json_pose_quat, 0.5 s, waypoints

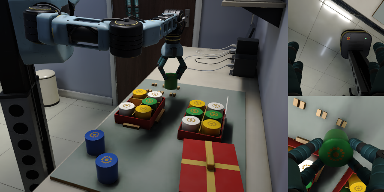R 519 -129 121, 1 0 -100, 100 -9 1, 38, tips 19 -27 130, 19 27 131, -19 26 131, -19 -26 131. L 413 299 306, 0 0 -100, 0 -100 0, 112, tips 19 66 131, 19 -66 131, -19 -66 131, -19 66 131. Base. Camera 256 -1043 475, 15 89 -43, 99 -16 0
{"right": {"position": [0.519, -0.129, 0.121], "rotation": [0.005, 0.739, 0.674, 0.004], "gripper": 0.038, "thumb": [0.019, -0.027, 0.130], "index": [0.019, 0.027, 0.131], "middle": [-0.019, 0.026, 0.131], "ring": [-0.019, -0.026, 0.131]}, "left": {"position": [0.413, 0.299, 0.306], "rotation": [0.001, 1.000, 0.000, -0.001], "gripper": 0.112, "thumb": [0.019, 0.066, 0.131], "index": [0.019, -0.066, 0.131], "middle": [-0.019, -0.066, 0.131], "ring": [-0.019, 0.066, 0.131]}, "base": [0.000, 0.000, 0.000]}

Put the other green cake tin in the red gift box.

{"right": {"position": [0.404, -0.193, 0.141], "rotation": [-0.002, 0.827, 0.562, 0.000], "gripper": 0.023, "thumb": [0.019, -0.015, 0.127], "index": [0.019, 0.006, 0.124], "middle": [-0.019, 0.006, 0.124], "ring": [-0.019, -0.006, 0.124]}, "left": {"position": [0.414, 0.299, 0.306], "rotation": [0.000, 1.000, 0.000, 0.000]}}
